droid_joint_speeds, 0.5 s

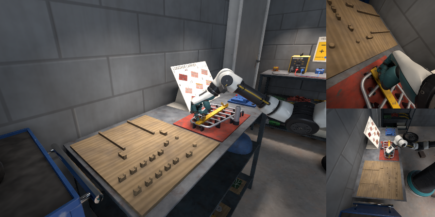R joints 42 39 81 39 -83 -5, 586 -487 60, 1 0 -100, 100 -1 1, 0, tips 21 44 80, 17 49 125, 6 43 74, -10 41 66, -22 38 60. Torso joints 282. Base. Camera 585 263 393, 21 -91 -36, -98 -22 -2

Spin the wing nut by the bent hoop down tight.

[0.07, 0.02, 0.08, 0.01, -0.13, 0.05, 1.00, 0.000, 0.000, 0.000, -0.001, 0.000, 0.000, 0.000, 0.000, 0.000, 0.000, 0.000, 0.000, 0.000, 0.000, 0.000, 0.000, 0.000, 0.000, 0.000]
